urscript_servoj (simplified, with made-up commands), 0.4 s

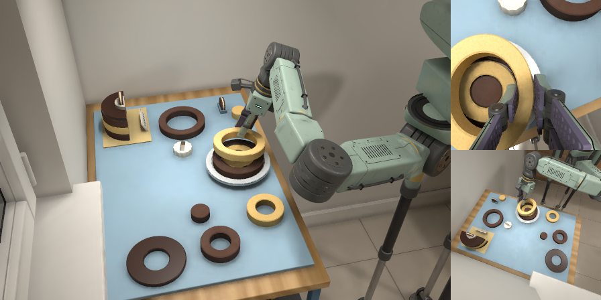R joints -26 105 75 125 -91 -88 103, 592 -271 101, 32 -14 -94, -41 -91 0, 19. Torso joints 618. Base. Camera 876 737 943, -17 -73 -66, -97 23 0
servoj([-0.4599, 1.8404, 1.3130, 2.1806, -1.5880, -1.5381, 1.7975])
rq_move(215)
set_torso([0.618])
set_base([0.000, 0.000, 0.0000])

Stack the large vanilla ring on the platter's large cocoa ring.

servoj([-0.4580, 1.8275, 1.3352, 2.1892, -1.5662, -1.5290, 1.7909])
rq_move(220)
set_base([0.000, 0.000, 0.0002])
